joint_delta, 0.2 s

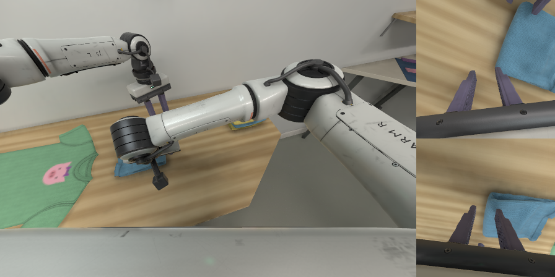R joints 88 -10 -98 97 -119 83 94, 387 157 844, 41 13 -90, -30 95 0, 40. L joints 96 29 -106 70 -74 83 -94, 541 189 849, -11 -4 -99, -73 68 6, 40. Torso joints 307. Base. Head 0 54. Camera 143 0 1266, 59 0 -81, 0 -100 0

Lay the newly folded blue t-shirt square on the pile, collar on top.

R497492497492497498501500 L494518505521491501414500 B500500500 E500500
